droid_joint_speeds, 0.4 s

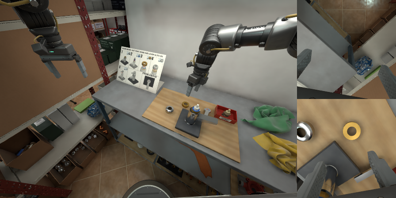R joints 123 26 -129 90 -67 30 -65, 577 -280 162, -1 0 -100, 55 -83 0, 68. L joints 139 29 -129 85 -84 42 134, 542 328 309, 0 0 -100, 0 100 0, 110. Torso joints 722. Base. Camera 132 -2 542, 72 -3 -70, -4 -100 0

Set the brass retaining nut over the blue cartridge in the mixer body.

[-0.40, -0.03, 0.08, -0.25, 0.06, -0.24, -1.25, 0.38, 0.01, 0.00, 0.00, 0.00, 0.00, 0.00, 0.00, 0.00, -0.002, 0.000, 0.000, 0.000]
